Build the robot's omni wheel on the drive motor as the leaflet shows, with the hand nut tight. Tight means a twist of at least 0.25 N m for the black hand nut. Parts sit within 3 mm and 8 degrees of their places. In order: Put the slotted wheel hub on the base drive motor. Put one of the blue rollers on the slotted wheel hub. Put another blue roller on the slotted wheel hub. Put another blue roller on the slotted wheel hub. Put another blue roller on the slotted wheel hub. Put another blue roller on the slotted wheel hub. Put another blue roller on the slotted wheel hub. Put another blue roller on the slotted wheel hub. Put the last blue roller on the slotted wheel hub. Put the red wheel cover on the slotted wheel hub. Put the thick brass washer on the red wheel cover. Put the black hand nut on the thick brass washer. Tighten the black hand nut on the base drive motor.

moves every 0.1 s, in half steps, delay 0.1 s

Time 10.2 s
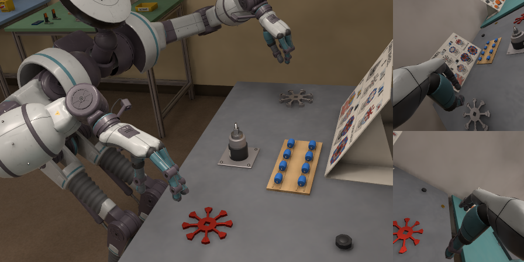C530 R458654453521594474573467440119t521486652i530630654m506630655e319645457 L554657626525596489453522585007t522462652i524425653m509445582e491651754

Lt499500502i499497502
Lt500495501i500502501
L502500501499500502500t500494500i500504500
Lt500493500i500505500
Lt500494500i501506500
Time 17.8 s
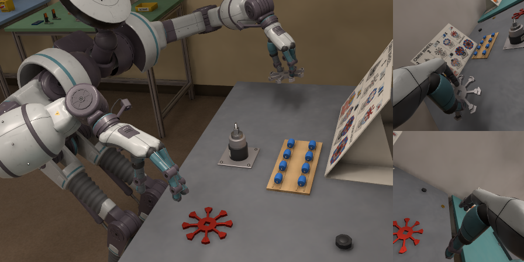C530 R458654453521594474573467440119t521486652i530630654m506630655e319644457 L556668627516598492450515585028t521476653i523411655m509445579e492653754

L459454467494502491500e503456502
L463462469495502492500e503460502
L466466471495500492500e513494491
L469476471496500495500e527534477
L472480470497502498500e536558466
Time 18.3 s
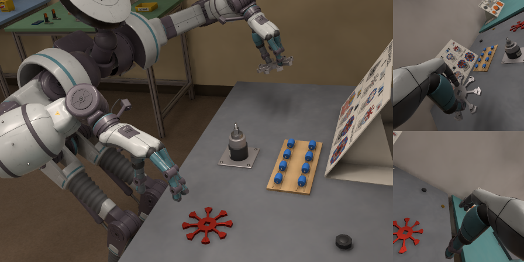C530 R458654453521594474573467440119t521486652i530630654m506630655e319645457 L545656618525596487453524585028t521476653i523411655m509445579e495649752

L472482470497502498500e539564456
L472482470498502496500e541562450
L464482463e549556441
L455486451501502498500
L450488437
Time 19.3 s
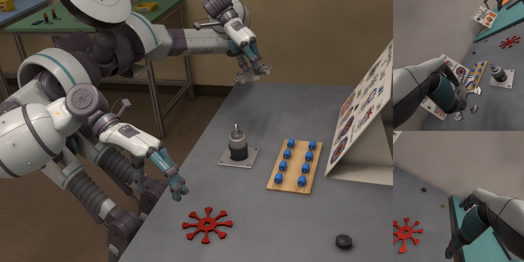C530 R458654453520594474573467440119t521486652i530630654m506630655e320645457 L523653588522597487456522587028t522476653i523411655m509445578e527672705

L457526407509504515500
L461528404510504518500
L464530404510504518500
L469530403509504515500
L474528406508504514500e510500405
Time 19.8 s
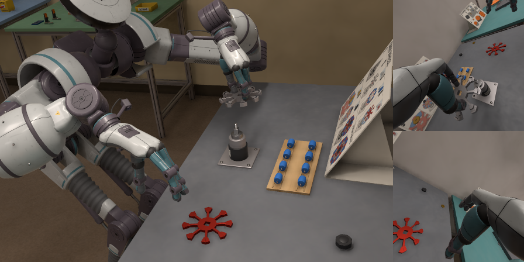C530 R458654453520594474573467440119t521486652i530630654m506630655e320645457 L512661563506600496457506590028t522476653i523411655m509445578e535675671

L481530424505504510500e506496435
L488528448e505492470
L494518475499500502500e503492492
L500504493e501494503
hold
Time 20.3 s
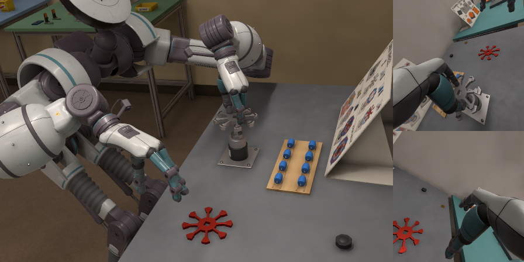C530 R458654453521594474573467440119t521486652i530630654m506630655e319645457 L508667548500600500458500591028t522476653i523411655m509445578e536673661

hold
hold
hold
hold
L499502502498500499500
L498506503498502499500
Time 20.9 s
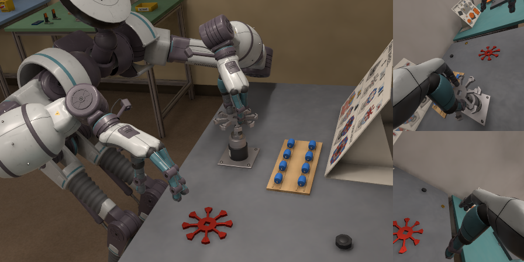C530 R458654453521594474573467440119t521486652i530630654m506630655e319644457 L508667548500600499459501591028t522476653i523411655m509445578e536674662

L500508504498504499500
L500510504
L499512502
L500512500
L500510500
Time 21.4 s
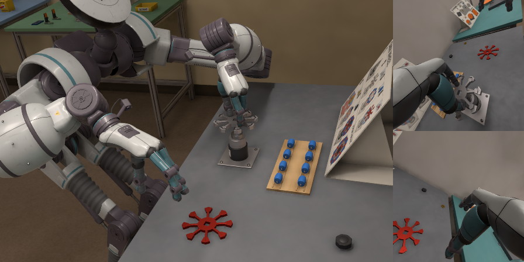C530 R458654453521594474573467440119t521486652i530630654m506630655e319644457 L508670549501600498460502592028t522476653i523411655m509445578e535676664

L500510500
L500510500
L500510500
L500510500
L500510500
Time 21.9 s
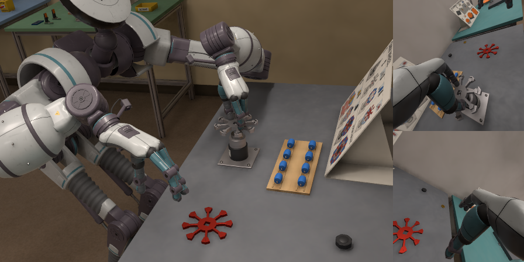C530 R458654453521594474573467440119t521486652i530630654m506630655e319644457 L508673549501600498460502592028t522476653i523411655m509445578e535677665

L500510500
L500510500
L500508500
L500508500
L500510500
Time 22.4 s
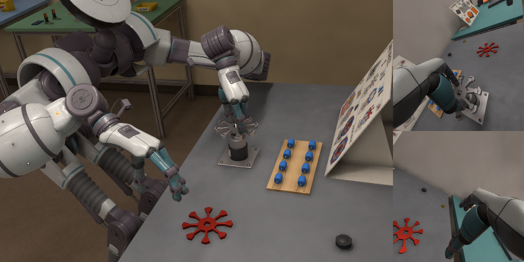C530 R458654453521594474573467440119t521486652i530630654m506630655e319644457 L508676549501600498460502592028t522476653i523411655m509445578e534679666

L499510502
L499510502
L500508500
L500506500
L500506500
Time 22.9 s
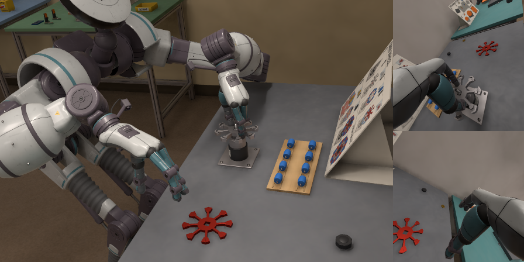C530 R458654453521594474573467440119t521486652i530630654m506630655e319644457 L508678549501600498460502592028t522476653i523411655m509445578e533681667

L500506500
L500504500
L500504500
hold
L500500500
hold
hold
L500500500
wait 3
Lt500491499i501510498
Lt500497500i500503500
Lt500501500i500499500
hold
Lt500501500i500499500
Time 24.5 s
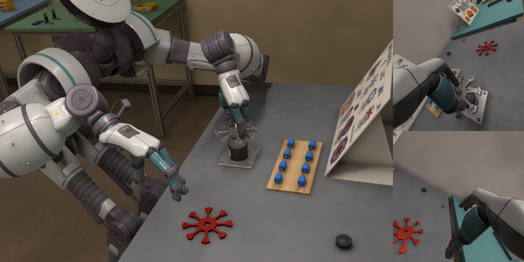C530 R458654453521594474573467440119t521486652i530630654m506630655e319644457 L508679549501600498460502592031t522478653i522409655m509445578e533681667

Li500499500
Lt500503500i500497500
Lt500507500i499492500m500501504
Lt499507500m500500507
Lt499503500m500500507
Lt500499500i500499499m500500508
Lm500500507
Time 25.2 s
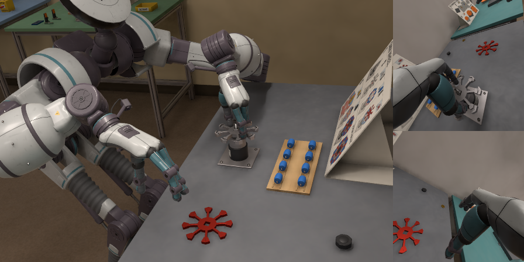C530 R458654453521594474573467440119t521486652i530630654m506630655e319644457 L508679549501600498460502592040t521484653i521401655m509445587e533681667

L500498500t500498500m500500506
L500494500
L500488500
L500480500
L503474499
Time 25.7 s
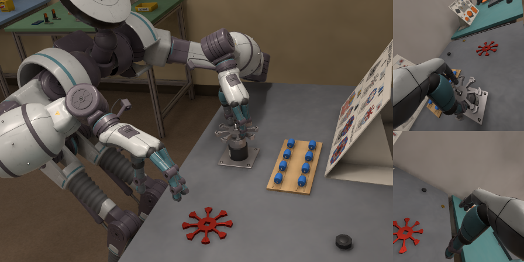C530 R458654453521594474573467440119t521486652i530630654m506630655e319644457 L508675549501600498460502592038t521482653i522402654m509445593e534680667

L517470496501502498500
L529472492501506498500t500499500i500502500
L532482490502516497500t500495500i500505500
L531496491502526494500t500492500i500508500
L528502494503534492500t500489500i501510501
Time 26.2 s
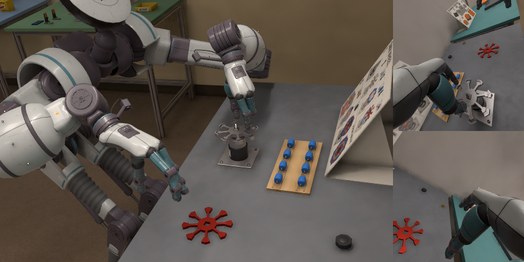C530 R458654453521594474573467440119t521486652i530630654m506630655e319644457 L514671547503600499471502596032t521478653i522406654m509445593e535676666

L525502494503538492500t500494500i501507500
L523500493500538493500i500503500m500500499
L523500493500536493500t500501500i500502500m500500501
L522500495500536493500t500498500i500503500
L522500495500538493500t500499500i500501500m500500501
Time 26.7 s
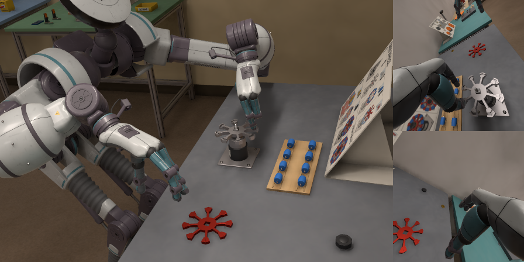C530 R458654453521594474573467440119t521486652i530630654m506630655e319644457 L521671546510599498505501600022t521472653i522414655m509445593e535675667

L522502495500538493500t501494499i501505499m500500498
L519502496500536493500t500499500i500501500m499500500
L519500496500536493500t500499500
L519500496500538493500t500496499i500504499m500500499
L519502496500538496500t500499500i500501500m501500500
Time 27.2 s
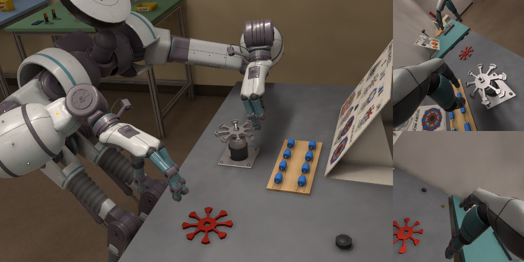C530 R458654453521594474573467440119t521486652i530630654m506630655e319644457 L527671544516598493543500590015t522467653i523418654m508445592e535675666

L519504496500538496500t500498500i500502500
L519504496500538496500t500495499i501505499m500500498
L519504496500536496500t499500500i500499500m499500501
L519504496500536496500
L519506496500538496500m500500502
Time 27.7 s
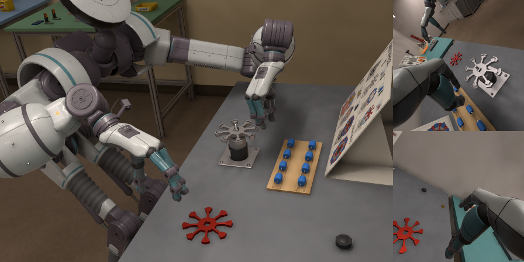C530 R458654453521594474573467440119t521486652i530630654m506630655e319644457 L532672543516598486571498570015t521467653i523417654m508446593e536675661

L519508496500538496500
L519510496500538496500
L519510496503538495500
L518510497503538495500e504484472
L517512496503536495500e504484472
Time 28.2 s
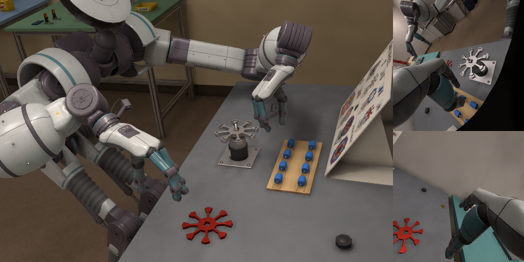C530 R458654453521594474573467440119t521486652i530630654m506630655e319644457 L537675542514597481591494541016t521467653i523417654m509445593e536673654

L517514496503536495500e502488471
L515516495503538495500e504482474
L515516495502538494500e510462488
L514520497503538495500e512446496
L513520499503536495500e510452492
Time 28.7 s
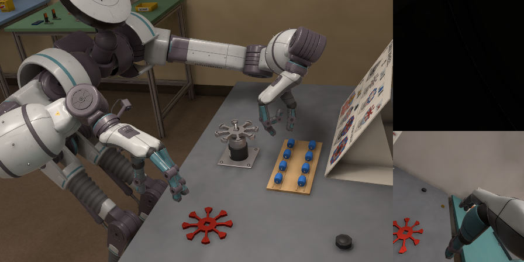C530 R458654453521594474573467440119t521486652i530630654m506630655e319644457 L541679541512597479599490510016t521467653i523417654m509445593e538665649

L510522499502536494500e509456489
L508526498502538494500e508454491
L510526499502536494500e507454488
L506528499500534496500e506460487
L506532499502524497500e503470495
